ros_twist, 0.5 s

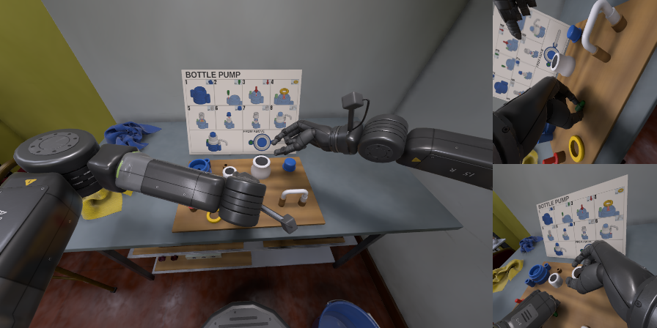R 506 -108 165, 0 82 -57, 100 0 0, 13, tips 15 27 125, 15 66 126, 7 44 75, -10 40 66, -21 39 60. L 428 -4 27, 15 31 -94, -91 42 -1, 7, tips 16 -31 124, 16 -62 126, 7 -45 65, -10 -42 58, -21 -42 52. Base. Head -3 37. Camera 150 -6 463, 70 -4 -71, -5 -100 1

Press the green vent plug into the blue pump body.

right_twist: {linear: {x: 0.000, y: 0.000, z: 0.000}, angular: {x: 0.00, y: 0.00, z: 0.00}}
right_gripper: {position: 0.013}
right_thumb: {thumb_x: 0.000, thumb_y: 0.000, thumb_z: 0.000}
right_index: {index_x: 0.000, index_y: 0.000, index_z: 0.000}
right_middle: {middle_x: 0.000, middle_y: 0.000, middle_z: 0.000}
right_ring: {ring_x: 0.000, ring_y: 0.000, ring_z: 0.000}
right_little: {little_x: 0.000, little_y: 0.000, little_z: 0.000}
left_twist: {linear: {x: 0.003, y: 0.003, z: 0.014}, angular: {x: -0.65, y: 0.24, z: 0.09}}
left_gripper: {position: 0.018}
left_thumb: {thumb_x: -0.002, thumb_y: 0.014, thumb_z: 0.000}
left_index: {index_x: 0.000, index_y: -0.014, index_z: 0.000}
left_middle: {middle_x: 0.000, middle_y: 0.001, middle_z: 0.012}
left_ring: {ring_x: 0.000, ring_y: 0.002, ring_z: 0.012}
left_little: {little_x: -0.001, little_y: 0.002, little_z: 0.008}
cmd_vel: {linear: {x: 0.000, y: 0.000}, angular: {z: 0.000}}
head: {pan: 0.00, tilt: 0.00}
